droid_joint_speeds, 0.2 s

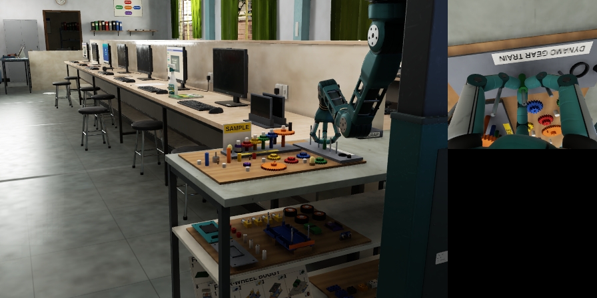R joints 13 26 93 -13 -85 -161, 542 -127 816, -5 3 -100, -82 56 6, 10, tips 0 -13 135, 12 7 135, -12 7 135. Torso joints 612. Base. Camera -959 968 1241, 89 -38 -24, -40 -92 0

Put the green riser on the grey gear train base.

[0.00, 0.00, -0.02, 0.00, 0.02, 0.01, 0.91, 0.000, -0.017, 0.006, 0.024, 0.016, 0.011, -0.020, 0.010, 0.010, 0.000, 0.000, 0.000, 0.00]
